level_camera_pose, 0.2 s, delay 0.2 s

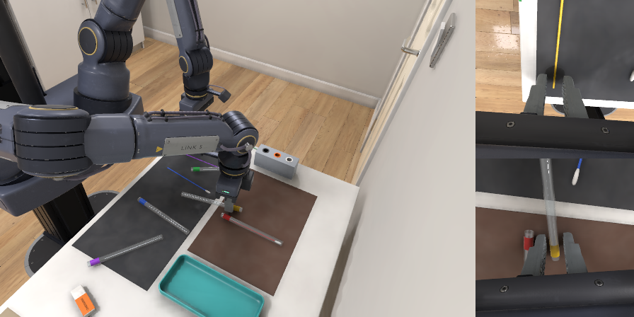R 24 629 486, 0 100 0, 27 0 96, 21. L -83 630 767, 0 100 0, -47 -1 -88, 19. Camera 651, 5 70 71, 100 -6 0
R506657372500600500527500596021 L479658442500600500453499412019

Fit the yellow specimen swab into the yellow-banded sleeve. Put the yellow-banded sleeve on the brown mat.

R506659372500600500527500596021 L479660442500600500452500412019
